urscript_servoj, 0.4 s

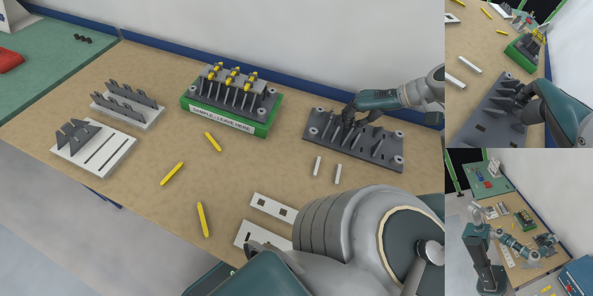R joints 105 125 -107 85 120 -70 -77, 221 -607 56, 6 1 -100, 87 49 6, 1, tips 15 38 124, 24 54 125, 7 54 126, -10 43 56, -22 42 50. Torso joints 682. Base. Head -35 56. Camera 108 -48 541, 46 -32 -83, -57 -82 0
servoj([1.8346, 2.1834, -1.8676, 1.4841, 2.1023, -1.2296, -1.3409])
rq_move(253)
set_thumb([0.015, 0.038, 0.124])
set_index([0.024, 0.054, 0.125])
set_middle([0.007, 0.054, 0.126])
set_ring([-0.010, 0.043, 0.056])
set_little([-0.022, 0.042, 0.050])
set_torso([0.682])
set_base([0.000, 0.000, 0.0000])
set_head([-0.6103, 0.9765])

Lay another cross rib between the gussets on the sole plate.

servoj([1.8318, 2.1837, -1.8642, 1.4905, 2.1010, -1.2290, -1.3343])
rq_move(255)
set_thumb([0.018, 0.056, 0.117])
set_index([0.022, 0.045, 0.122])
set_middle([0.005, 0.043, 0.120])
set_ring([-0.011, 0.043, 0.056])
set_little([-0.021, 0.041, 0.051])
set_base([0.000, 0.000, -0.0004])
